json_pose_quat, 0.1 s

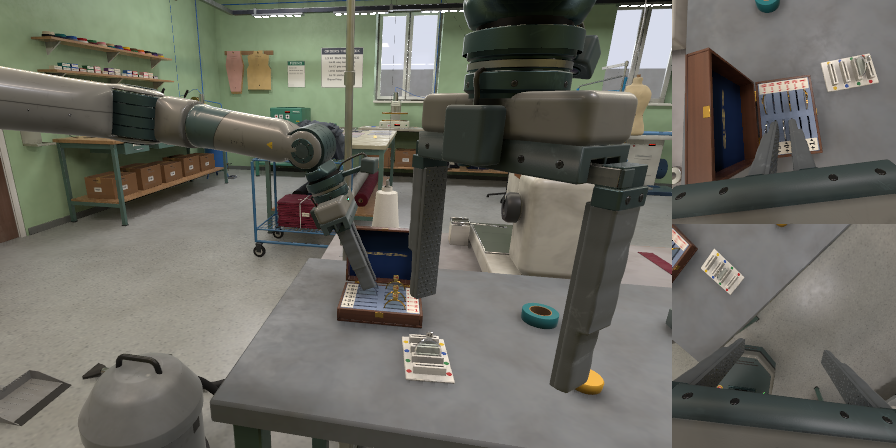R 666 -282 206, 0 0 -100, 0 -100 0, 128. L 808 88 57, 32 -24 -92, -61 -80 0, 17. Camera 431 -465 364, 47 84 -29, 87 -48 1
{"right": {"position": [0.666, -0.282, 0.206], "rotation": [0.000, -1.000, 0.001, 0.001], "gripper": 0.128}, "left": {"position": [0.808, 0.088, 0.057], "rotation": [0.066, 0.927, -0.313, 0.195], "gripper": 0.017}}

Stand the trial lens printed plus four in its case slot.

{"right": {"rotation": [0.000, -1.000, 0.001, 0.000]}, "left": {"position": [0.808, 0.087, 0.076], "gripper": 0.023}}
